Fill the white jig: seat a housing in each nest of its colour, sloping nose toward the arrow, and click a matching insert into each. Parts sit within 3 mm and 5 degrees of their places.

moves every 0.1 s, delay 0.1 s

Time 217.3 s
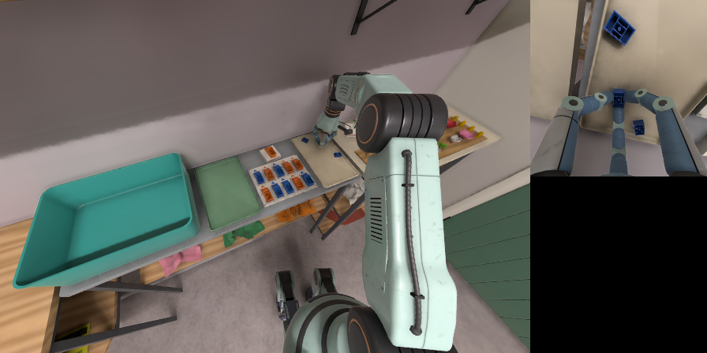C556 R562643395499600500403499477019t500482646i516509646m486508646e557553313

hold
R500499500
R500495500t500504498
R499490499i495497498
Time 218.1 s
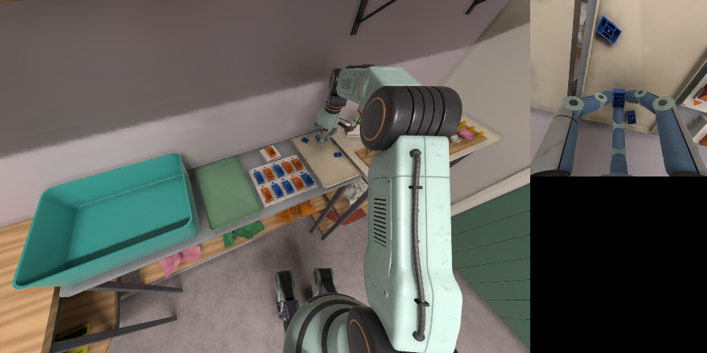C556 R558637392498600501402498479019t500482646i516509646m486508646e557548310

R465492469502506504500
R463495467503506504500
R461497466503506505500
R461498466503506505500
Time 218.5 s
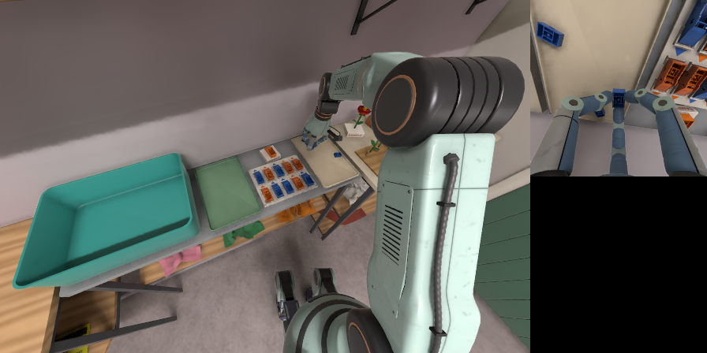C556 R543634379493600506401493488019t500483646i516509646m486508646e552534299

R462500467502506505500
R462500467502506505500
R463501467502506505500
R464501468502506505500
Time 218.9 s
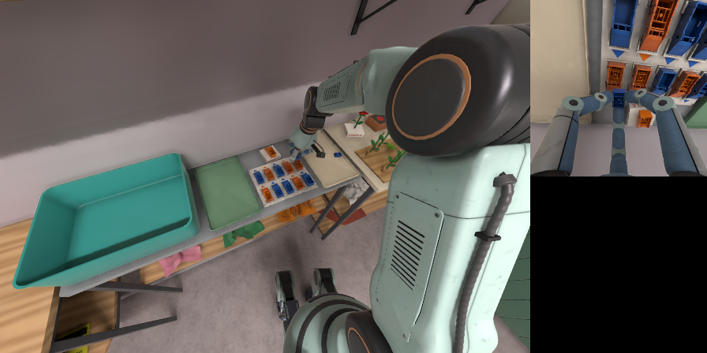C556 R527634364486598511401486497019t500483646i516509646m486508646e547524288

R470502474501505504500
R477503480501504503500
R485504488
R492504493500501502500
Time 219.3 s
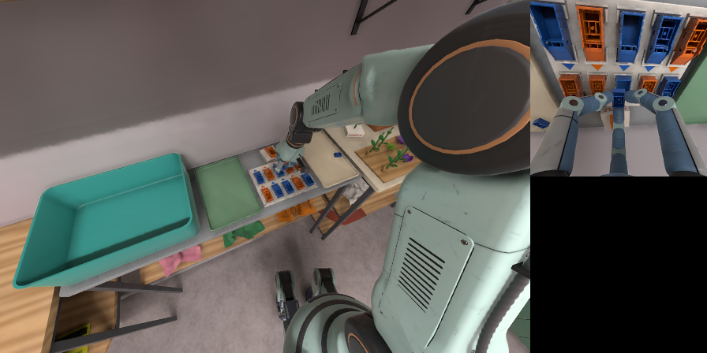C556 R515635353482597515402482504019t500483646i516509646m486508646e545519280

hold
hold
hold
hold
hold
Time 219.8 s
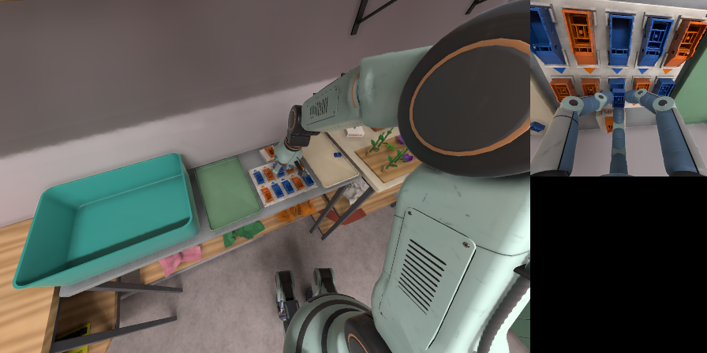C556 R514635352481597515402480504019t500483646i516509646m486508646e545519279

R500503500500500499500
R500506500
R500506500
R500504500
R502502500
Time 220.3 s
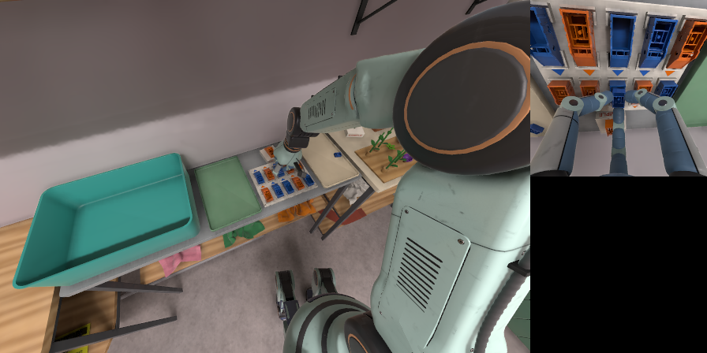C556 R514637352482597515402481504019t500483646i516509646m486508646e544520280

R502502499499500499500
R500502500496501495500
R497502502492501490500
R497502503490501488500
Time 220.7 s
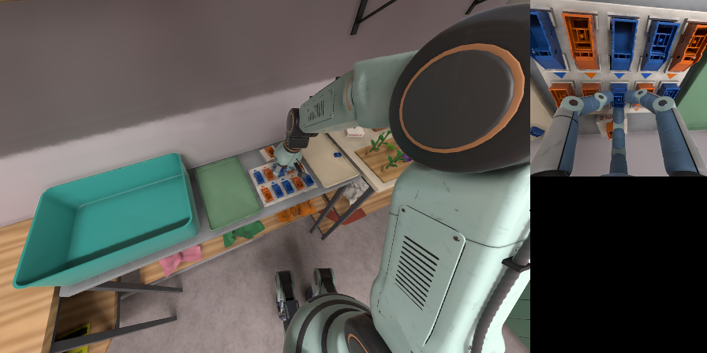C556 R514638352485598512401484505019t500483646i516509646m485508646e543521282

R498503502491501489500t500503499i497497499m503498499
R499502501495500494500t500501500i499499500m501499500
Rt500499500i501501500m499501500
R500502500t500497500i503502500m497502500
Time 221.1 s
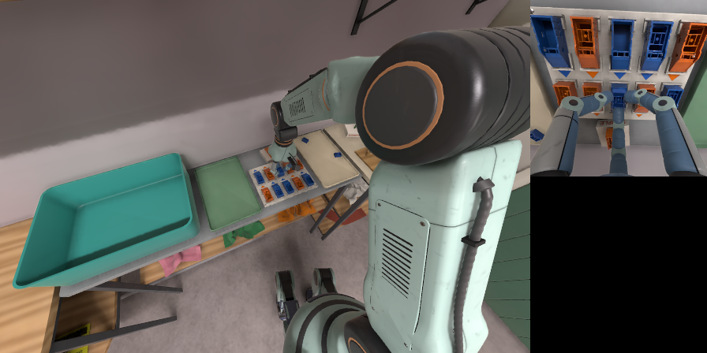C556 R513638352499600501400499507020t500482647i516509646m485508646e539525287

R500502500500500500500t500496499i504503500m496502499
Rm497502500
Rt500498500i504502501
Ri504502501
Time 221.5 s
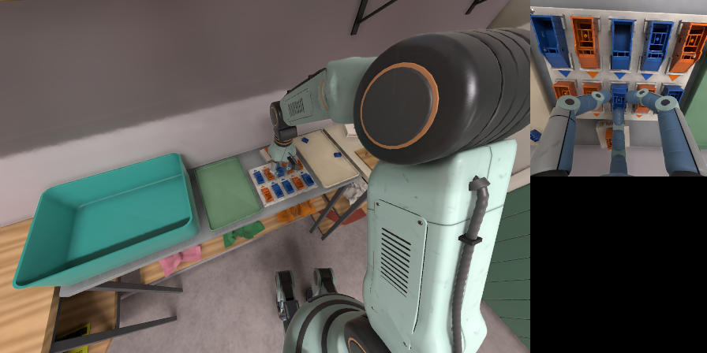C556 R513639353499600500400499507026t500478646i517511645m482510646e539525287

R500500500t500499500i502500501m499501500
R500498500t500499500
R500497500m498501500
hold
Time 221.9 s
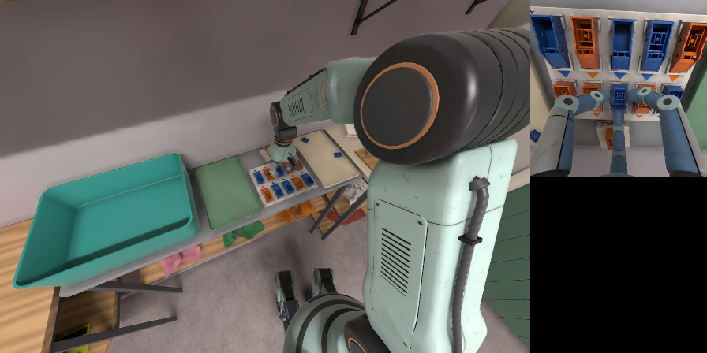C556 R513639352499600501400499507030t500477646i521512646m481511646e539525287

hold
hold
R501499498505503502500
R502499495509505504500
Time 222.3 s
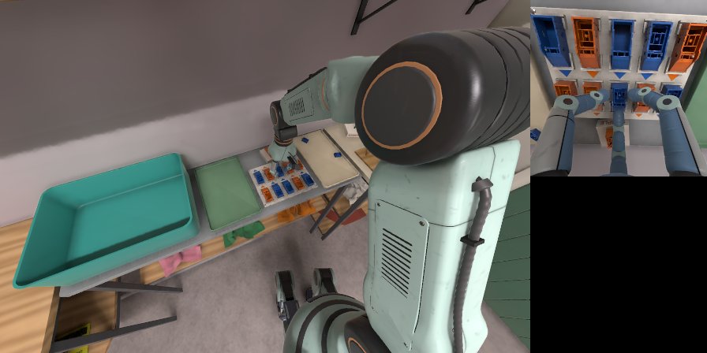C556 R513638352499600501400499507031t500477646i521512646m479512646e539525287

R505500487507503503500
R507502481
R506505486
R503507494
